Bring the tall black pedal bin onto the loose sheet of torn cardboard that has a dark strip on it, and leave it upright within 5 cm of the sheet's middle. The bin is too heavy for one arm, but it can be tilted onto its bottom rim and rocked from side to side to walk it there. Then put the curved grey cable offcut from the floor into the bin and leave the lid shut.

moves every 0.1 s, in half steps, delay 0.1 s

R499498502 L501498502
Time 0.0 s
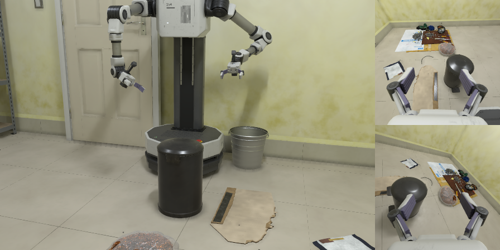C515 R434567701560533427440459432096e403471745 L563556729472542413406505532096e627503830

R478490489498508501500
R447478471494520500500
R421468459490530501500 L499498502
R410466456488536501500
R408466458488536501500
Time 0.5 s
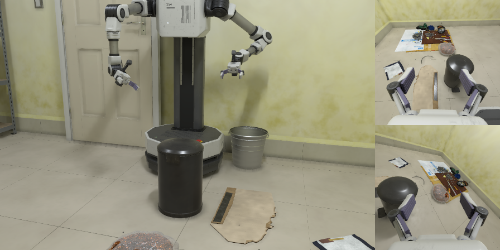C515 R423563695549530418431456443096e400469746 L563556729472542413406505532096e627503830

R405466463488536501500
R403466468490536501500
R400464473489538499500
R401462477487538499500
R400462481488538501500
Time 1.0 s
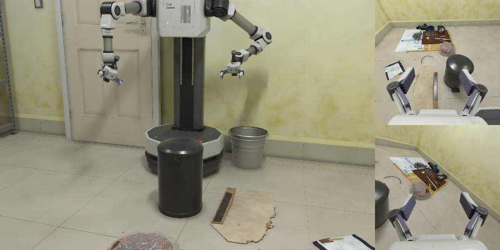C515 R397554686519521404417451473096e392465749 L563556729472542413406505532096e627503830

R399462485488536501500
R398462492488536501500
R398460496488536501500
R399460502488536501500
R422470504490528501500
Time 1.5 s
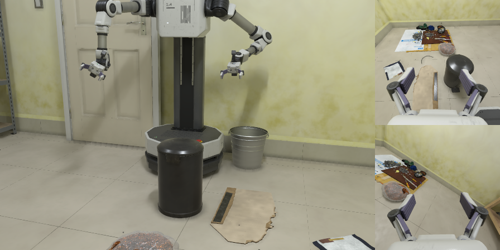C515 R372545684490511401414449503096e385462752 L563555729472542413406505532096e627503830

R462484504494516500500
hold
hold
R501498502
hold
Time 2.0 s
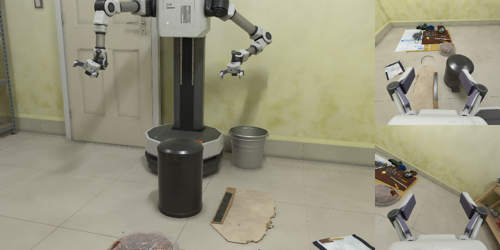C515 R368543684483509402414450510096e384462752 L563556729472542413406505532096e627503830

hold
R499498502
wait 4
L500500500499502496500
L502500499499506490500
L503500497500510485500
L503500495501514479500
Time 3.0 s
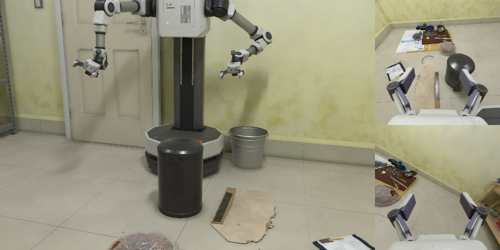C515 R367543684483509402414450510096e384462753 L563556728472543414407509535096e627503829

R501498502 L502502493501520473500
L502502491499524465500
L504502491500530461500
L504504491500534454500
L504504493501540450500
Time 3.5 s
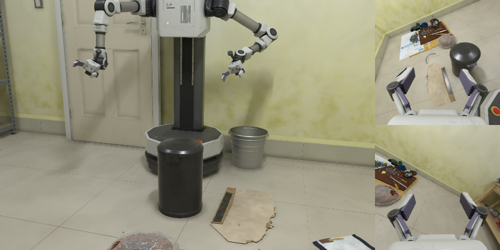C515 R368543684483509402414450510096e384462753 L564557726468552421424536555096e635496816

L504504493500544446500
R499498502 L503502495500550444500
L503504495501554442500
L504502499503560439500
L506502500503564439500
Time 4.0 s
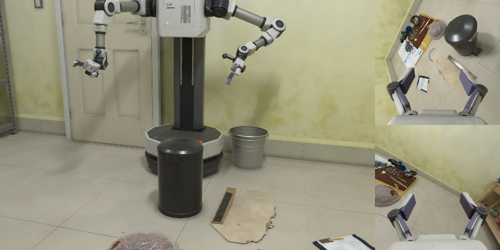C515 R367543684483509402414450510096e384462753 L564558724466569436477560577096e641484797

L507500504503570439500
L508498508503574441500
L509496512505576443500e496422400
L512494513507576447500e488426408
L512490515509576450500e483428413
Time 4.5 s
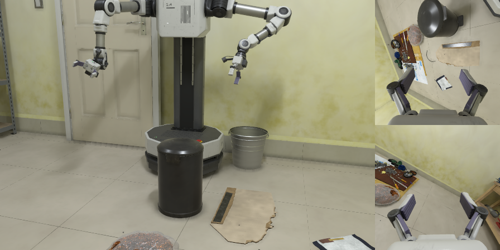C515 R368543684483509402414450510096e384462753 L566559725470585456547553571096e642470778

L513486517510578454500e477426413
L513484519512576458500e472428416
L513482519513572463500e467432424
L514482521514568467500
L515480519515562471500
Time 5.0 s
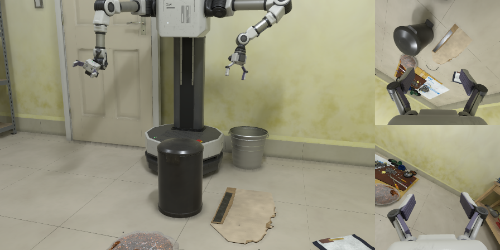C515 R367543684483509402414450510096e384462753 L570556730484597482596519521096e635451757

L513480519514558476500
L513480517513552480500
L510482516512544482500
L510484514511534487500
L507486513510528489500
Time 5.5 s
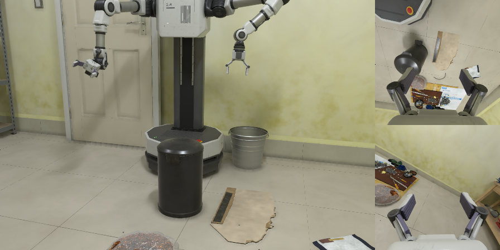C515 R368543684483508402414450510096e384461753 L572552733496600495599503484096e629443749

L504490509509520494500
L503494505505512495500
hold
L501496502
hold
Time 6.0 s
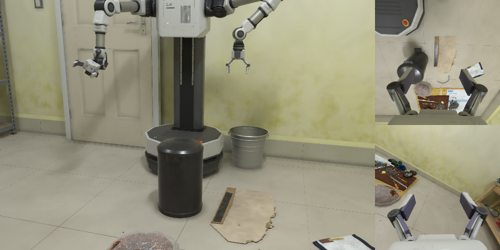C515 R367543684483509402414450510096e384461753 L573551734500600500596500472096e625438744

hold
hold
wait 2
L501496504
hold
hold
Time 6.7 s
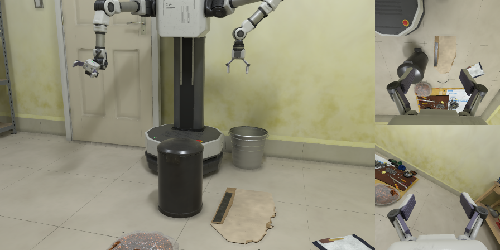C515 R367543684483509402414450510096e384461753 L573550734500600500596500472096e626439745

hold
hold
R499504502 L499502502e498500499
R501510502 L501510504e498510499
R501520502e502524499 L501520504e497520497
R501528502e502532499 L501528502e497526495
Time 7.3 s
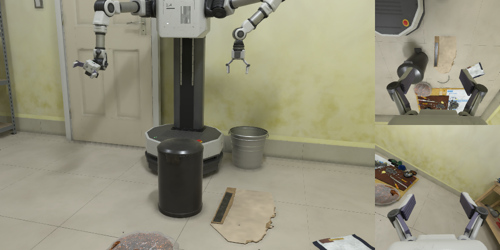C515 R367544685483509402414450510096e384463753 L573551734500600500596500472096e626440745

R499538502e502542499 L501536502e495534495
R499544502e502548499 L499544502e491538490
R499552502e502558499 L499552502e485540483
R499558502e504562499 L498556501e482542480
R498558501e504562499 L501556502e485544481
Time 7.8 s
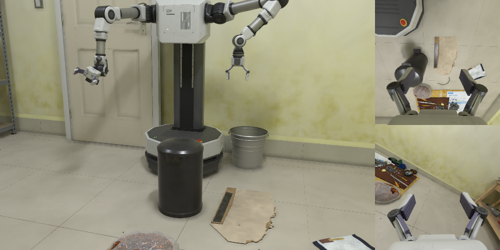C515 R367556685483509402414450510096e384476753 L573563734500600500596500472096e624451743

R500552500e504556499 L501550502e491544490
R501546502e502550499 L501546502e498546499
R501546504e502552499 L501546502e497546495
R499544502e500550500 L501546502e497546497
R498546501e502550499 L501544502e497544497
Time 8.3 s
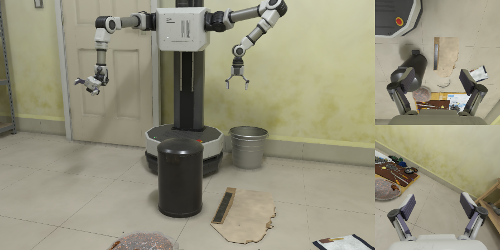C515 R368569685483508402414450510096e385488752 L573576735500600500596500472096e624463742

R498548501e502552499 L499546502e494544493
R501548502e502552499 L499548502e494544491
R501546502e502550499 L501544502e498546499
R499544502e502548499 L501544502e498544499
R499546502e502550499 L501546502e494544493
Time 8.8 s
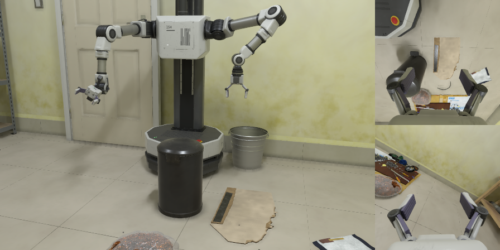C515 R368581684483509402414450510096e385500752 L573588735500600500596500472096e624475742

R499546502e500550500 L500544500e497544497
R501550502e502552499 L500548500e497546495
R501546502e502552499 L499548502e497546497
R501546502e502550499 L501546502e498548499
R498546501e502552499 L501546502e499548498
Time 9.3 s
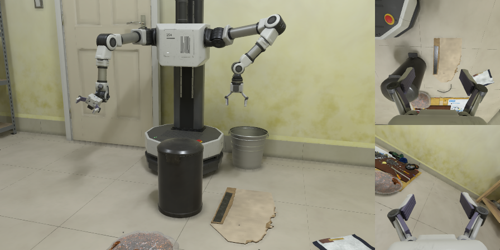C515 R368592685483509402414450510096e385510752 L573599734500600500596500472096e624485742

R499548502e502552499 L501546502e497546495
R499548502e502552499 L501548502e494544493
R501548502e502552499 L501546502e494544493
R500544500e502548499 L501544502e498544499
R500546500e502550499 L499544502e497544497
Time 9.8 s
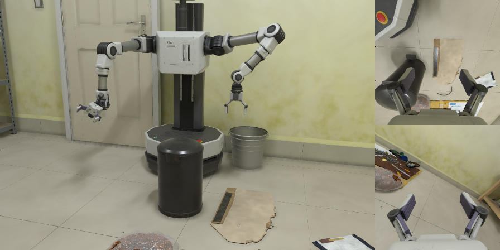C515 R367605685483509402414450510096e385524752 L573612735500600500596500472096e624499742

R499544502e500548500 L498542501e501546502
R499540502e500544500 L500538500e509550510
R501530502e500534500 L501530502e512546515
R500520500 L501522502e506528507
R500510500 L501512502
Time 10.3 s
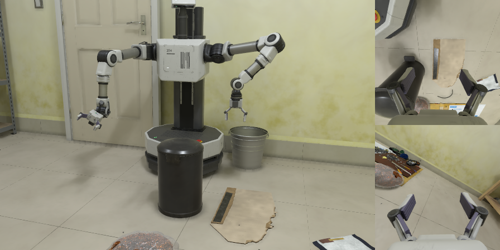C515 R367614685483509402414450510096e384532753 L573621734500600500596500472096e626509745

L501504502500500500500
hold
hold
hold
R499502502
R499508502e502512499 L501504502e498506499
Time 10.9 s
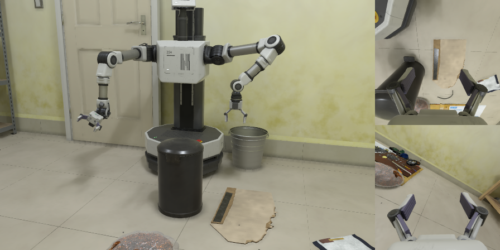C515 R367616684483509402414450510096e384534753 L573623735500600500596500472096e626511745

R499516502e502520499 L501514502e498514499
R501524502e502528499 L501524502e497524497
R500532500e502536499 L500532500e497532497
R500540500e502544499 L500540500e497540497
R500550500e502554499 L500550500e494544491
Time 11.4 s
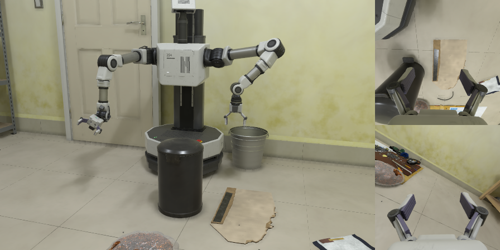C515 R367621685483509402414450510096e384539753 L573628735500600500596500472096e626516745

R501556502e502560499 L501556502e485542483
R501558502e504560499 L501556502e484542479
R499554502e502558499 L501552502e488542485
R498548501e502552499 L500548500e494542491
R499546502e500550500 L500546500e497544497
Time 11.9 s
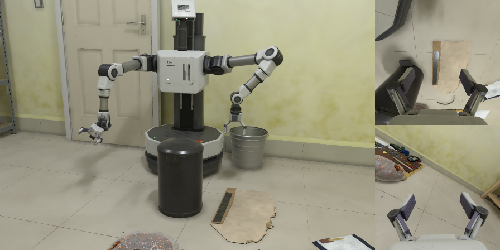C515 R367636685483508402414450510096e385555753 L573643735500600500596500472096e624529742

R501546502e502548499 L501544502e498546499
R501542502e502546499 L501542502e500544500
R500544500e502548499 L501544502e497542495
R500544500e502548499 L500542500e495542495
R500544500e500548500 L500542500e498544499
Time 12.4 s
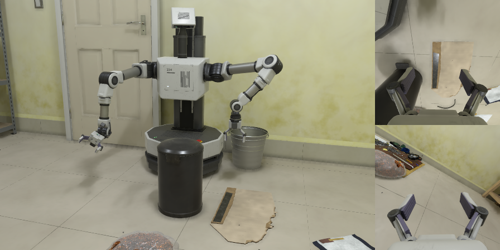C515 R367647685483509402414450510096e385566752 L573655735500600500596500472096e624540742

R501544502e500548500 L500544500e499546498
R499546502e500550500 L501548502e497546495
R498546501e500550500 L501544502e497544497
R500542500e502546499 L501542502e499544498
R500542500e502546499 L500542500e497542497
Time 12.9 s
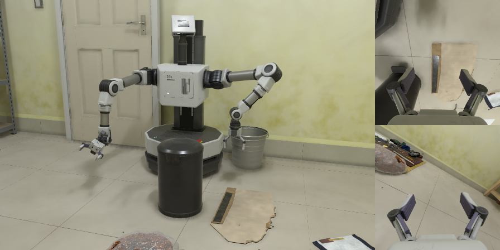C515 R367658685483509402414450510096e385575753 L573665735500600500596500472096e624550742

R501546502e502550499 L500546500e494542493
R500548500e502552499 L500546500e494544493
R500546500e500550500 L501544502e498546499
R500542500e500548500 L501542502e500546500
R499544502e500548500 L501544502e497544497
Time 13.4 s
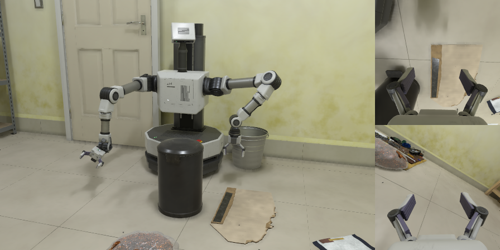C515 R367670684483508402414450510096e385589752 L573677735500600500596500472096e624563742

R499542502e500546500 L500542500e498542499
R500544500e500548500 L500544500e497544497
R500544500e502550499 L500544500e497546497
R500546500e502548499 L501544502e498546499
R501542502e500546500 L500540500e501544502
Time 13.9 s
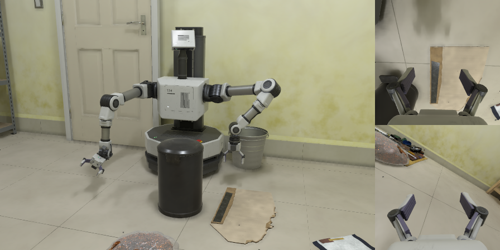C515 R367682685483509402414450510096e385600752 L573689735500600500596500472096e624575742

R501536502e500540500 L500534500e509548510
R500528500e498532501 L500528500e512544515
R500518500 L501520502e509532510
R500508500
hold
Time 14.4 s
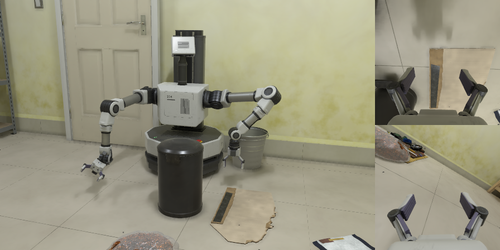C515 R367688685483508402414450510096e384606753 L573695735500600500596500472096e626583745

hold
hold
hold
L502534499500500500480
L500570500
L499592502500500500500
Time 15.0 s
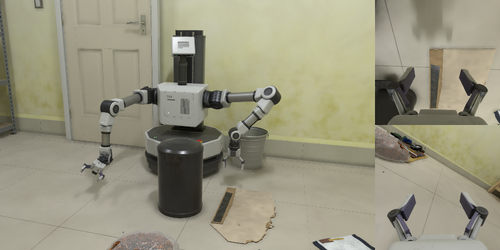C515 R367688685483508402414450510096e384606753 L573699734500600500596500472093e617582735

L497592503
R500498500 L497592503
L497586503
L497562503
L499538502
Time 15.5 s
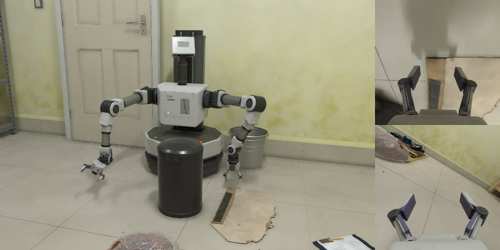C515 R368688685483509402414450510096e384606752 L573720735500600500596500472076e596593717

L500522500
L500518500
L500512500
hold
hold
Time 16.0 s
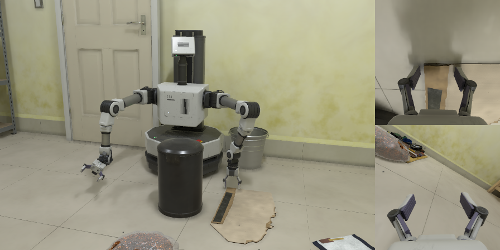C515 R367688685483509402414450510096e384606753 L572727735500600500596500472076e589599713

L500498500500500500490
hold
hold
hold
L500498500500500500460
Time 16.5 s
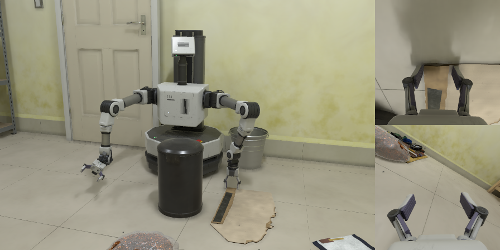C515 R367688685483509402414450510096e384606753 L572727735500600500596500472066e589599713

L500498500500500500460
L500500500500500500460
L500508500500500500490
L502510499500500500491
L502510499500500500491
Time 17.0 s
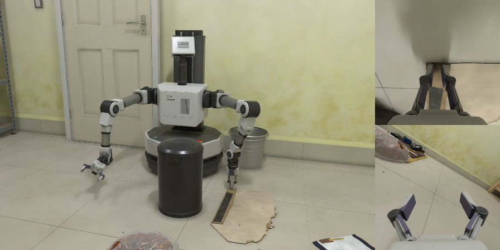C515 R367688685483508402414450510096e384607752 L572726735500600500596500472019e590598713

L502510499500500500490
L502508499500500500495
L502508499500500500495
L502508499500500500495
L502508499500500500494
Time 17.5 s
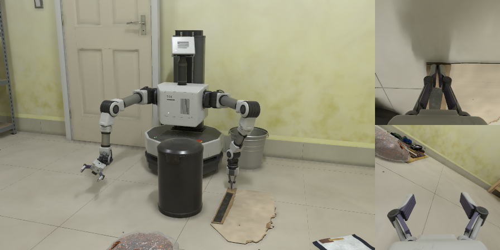C515 R367688685483508402414450510096e384607753 L572726735500600500596500472000e590598713

hold
hold
hold
L501496498500500500514
L503488497500500500540
L503488497500502500540
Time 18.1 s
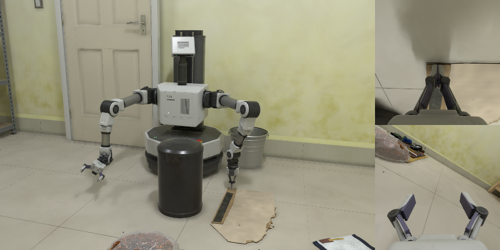C515 R367688685483509402414450510096e384607753 L572726735500600500596500472016e591597714

L502492499500502500540
L500498500500500500532
hold
hold
hold
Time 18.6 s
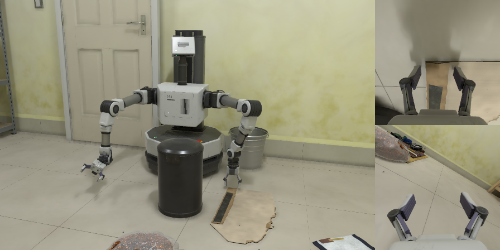C515 R367688685483509402414450510096e384606753 L573725735500600500596500472077e592597714

L500506500
L500514500
L500518500
L500518500
hold
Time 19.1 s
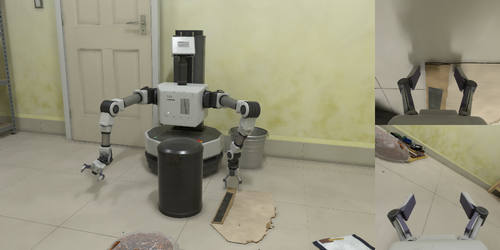C515 R367688685483509402414450510096e384606753 L573727734500600500596500472076e589600713

hold
hold
L500500500500500500490
hold
hold
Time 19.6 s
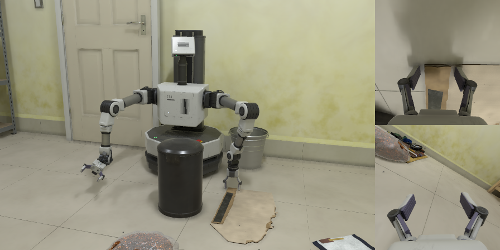C515 R367688685483508402414450510096e384606753 L573728735500600500596500472068e588600713

hold
L500504500501500502490
L500504500501500502490
L500504500501500502460
L500506500501500504490
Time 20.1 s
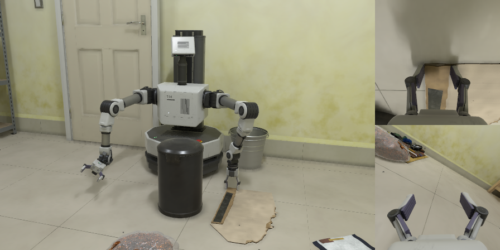C515 R367688685483508402414450510096e384607753 L573728735501600500596499472060e588600712

L500506500501500504490
L500506500501500504490
hold
hold
hold
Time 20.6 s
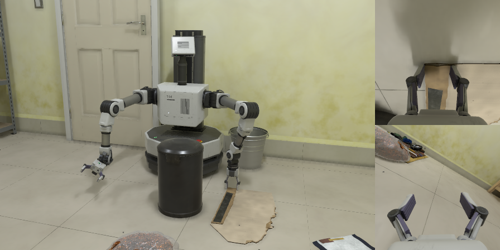C515 R367688685483508402414450510096e384607752 L573727735501600500596499472057e588600713

L501508502
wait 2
L493466496506500498500
L485426491514498496500
L470398489517494495500
L457402495515490494500
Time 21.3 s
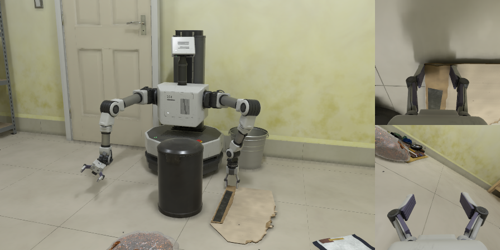C515 R367688685483509402414450510096e384607753 L571721734502600504596500472057e590593714

L436414500511490495500
L421426506506490498500
L414430512502492501500
L415432516501490504500
L416444504500484506500
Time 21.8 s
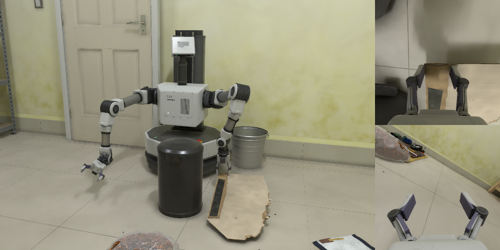C515 R367688684483509402414450510096e384606752 L554699735504599514598498482057e566569712

L419458490496476509500
L434468484499478511500
L456472489503484510500
L470474489504488507500
L472474489502488506500
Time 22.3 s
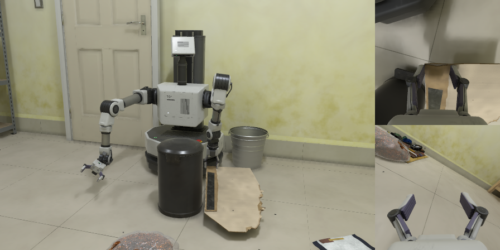C515 R367688685483509402414450510096e384606753 L538691734496599516600504498057e548559715

L472474487502490506500
L480474487503494505500
L495474483502502501500e503478512
L511474478503508495500e512478515
L517472477502510491500
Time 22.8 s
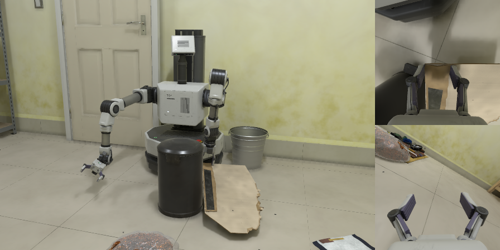C515 R367688684483508402414450510096e385606752 L532686731491598519600508504057e545555716

L519458470501512487500
L524464458502514485500
L534468441504516484500
L547464419505516486500
L548464409503512489500
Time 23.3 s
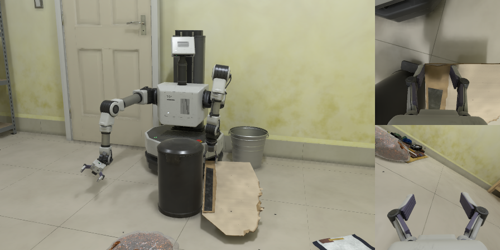C515 R367688685483509402414450510096e384606753 L538679723501597524600501494057e549549721

L541466404504510493500
L533466400503510495500
L524468396502510499500
L517472394502506501500
L511480394501502502500
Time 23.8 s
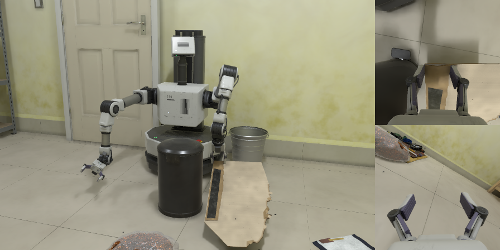C515 R367688685483509402414450510096e384606753 L547670699507595529599498485057e559550720

L506486391501500502500
L498496391
L490506391496500501500
L488510414
L492506453
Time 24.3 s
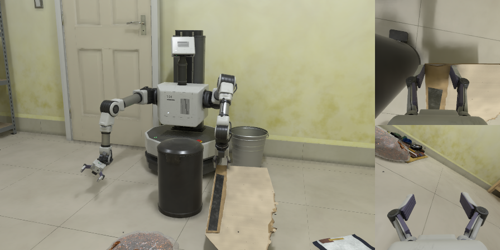C515 R367688685483509402414450510096e384606752 L548668670505594532599500485057e553567711

L496502485494500502500
L498498499
L498498501
hold
hold
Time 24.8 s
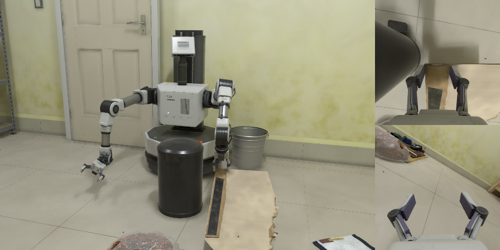C515 R367688685483509402414450510096e384606753 L547669667505595531599500485057e553568711

hold
L499500498
hold
hold
hold
L492502486504498499500
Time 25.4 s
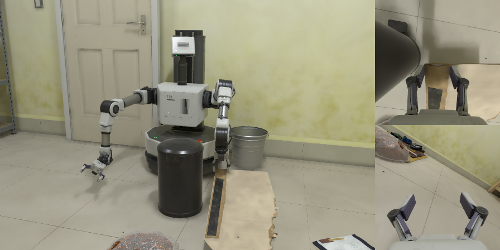C515 R367688685483509402414450510096e384606753 L547669666505595531599500485057e552568711

L486504471512498497500
L487506468515498496500
L496496478516502498500
L510474499518504497500
L525454516522508496500
